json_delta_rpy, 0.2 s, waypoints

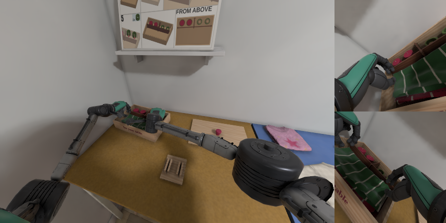R 627 221 69, 38 10 -92, 90 19 40, 16, tips 15 31 124, 23 62 125, 6 63 125, -10 40 66, -22 39 60. L 669 436 63, 40 4 -91, -91 9 -40, 16, tips 15 -32 124, 23 -62 126, 6 -63 126, -10 -40 66, -22 -39 59. Base. Head 14 26. Camera 165 23 490, 78 22 -58, 24 -97 -4

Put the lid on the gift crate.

{"right": {"position": {"x": -7.9, "y": -14.2, "z": 32.2}, "rotation": {"roll": -0.9, "pitch": 3.8, "yaw": 0.0}, "thumb": {"thumb_x": -0.2, "thumb_y": -0.3, "thumb_z": 0.0}, "index": {"index_x": 0.0, "index_y": 0.1, "index_z": 0.0}, "middle": {"middle_x": 0.0, "middle_y": 0.4, "middle_z": 0.4}, "ring": {"ring_x": 0.0, "ring_y": -0.1, "ring_z": 0.0}, "little": {"little_x": 0.2, "little_y": 0.0, "little_z": 0.1}}, "left": {"position": {"x": -10.0, "y": 0.0, "z": 36.2}, "rotation": {"roll": 0.3, "pitch": 4.2, "yaw": 0.0}, "thumb": {"thumb_x": 0.2, "thumb_y": 0.7, "thumb_z": 0.0}, "index": {"index_x": 0.4, "index_y": -0.5, "index_z": -0.7}, "middle": {"middle_x": 0.0, "middle_y": 0.2, "middle_z": 0.0}, "ring": {"ring_x": -0.1, "ring_y": -0.1, "ring_z": -0.7}, "little": {"little_x": 0.4, "little_y": -0.4, "little_z": -0.2}}}
